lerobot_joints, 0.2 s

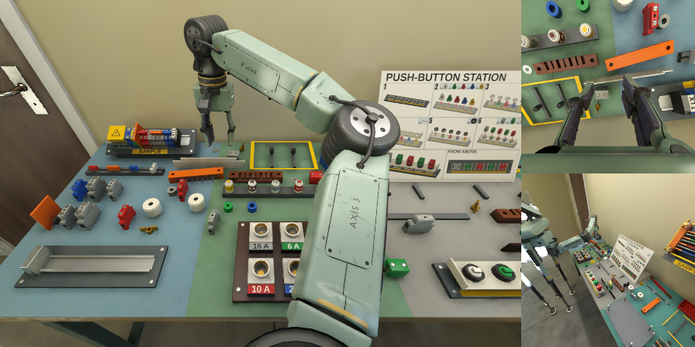R joints 5 105 -78 79 -75 105 -116, 677 333 119, -4 -1 -100, -23 97 0, 47. Torso joints 570. Base. Camera 232 31 484, 67 27 -69, 38 -93 0
{"j1.pos": 5.0, "j2.pos": 105.2, "j3.pos": -78.3, "j4.pos": 78.6, "j5.pos": -74.9, "j6.pos": 104.9, "j7.pos": -115.9, "grip.pos": 39, "t1.pos": 569.8, "forward.pos": 0.0, "left.pos": 0.0, "turn_left.pos": 0.0}

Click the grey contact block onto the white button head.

{"j1.pos": 4.1, "j2.pos": 103.6, "j3.pos": -80.5, "j4.pos": 72.5, "j5.pos": -78.8, "j6.pos": 103.0, "j7.pos": -124.2, "grip.pos": 39, "t1.pos": 569.8, "forward.pos": -0.1, "left.pos": 0.0, "turn_left.pos": 0.0}
